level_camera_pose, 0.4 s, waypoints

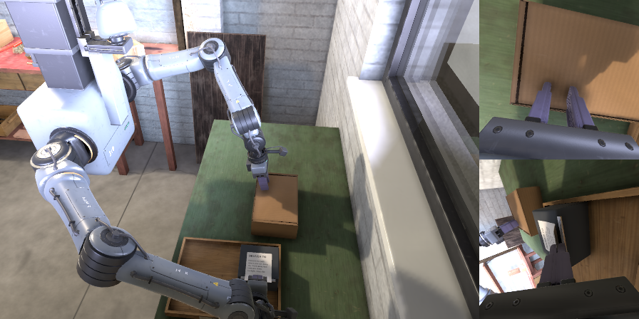R 47 898 492, 7 57 82, -5 82 -57, 0. L 90 909 882, 22 98 -3, -12 0 -99, 28. Base. Camera 1000, 0 67 74, 100 0 0
R512724373507557582495582443000 L523727471522598497488500401028 B500500500

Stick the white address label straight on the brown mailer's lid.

R513712377507557582495582443000 L528718477533594490487494401028
